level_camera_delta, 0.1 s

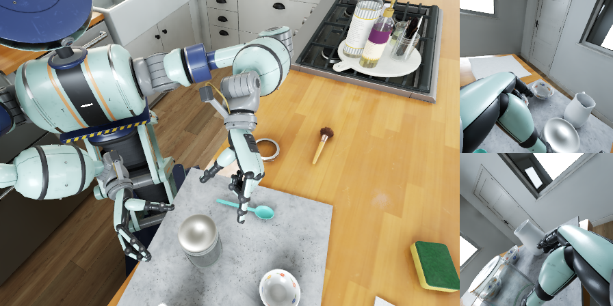R -200 558 224, 92 24 -31, -32 0 -95, 96, tips 15 -12 123, 21 106 124, 4 106 125, -13 107 122. L -42 443 241, -53 71 -46, -65 0 76, 72, tips 15 12 123, 16 -105 124, 6 -44 75, -10 -40 66. Camera 1550, -5 78 62, 100 6 0

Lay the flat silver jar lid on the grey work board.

R534506494500500500500t500500500i500500500r500500500 L489513493500500500499t500500500i500500500m500500501r500500500
